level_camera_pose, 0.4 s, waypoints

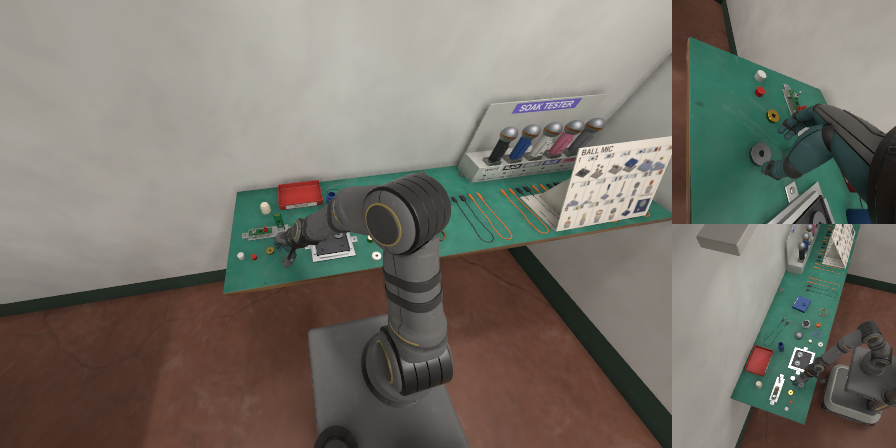R -160 633 394, 0 100 0, -77 0 64, 44, tips 12 11 105, 20 68 105, 5 68 105. Base. Camera 1461, 0 78 63, 100 0 0
R460658348500600500423500564044t500500500i500500500m500500500 B500500500

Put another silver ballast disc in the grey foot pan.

R460668348500600500423500564044i500501500
